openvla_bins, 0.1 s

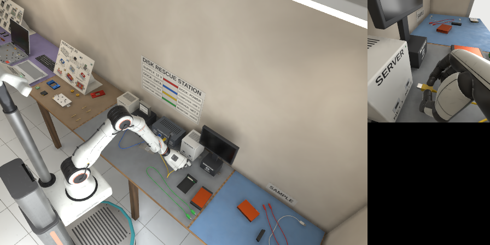R 8 270 1828, 26 32 91, 74 54 -40, 1, tips 26 50 154, 27 81 156, 9 65 88, -14 62 78, -32 60 71. Base. Camera 1550, 11 -67 -73

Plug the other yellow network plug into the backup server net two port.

128 128 128 128 128 128 1 128 128 128 128 128 128 128 128 128 128 128 128 128 128 128 128 128 128
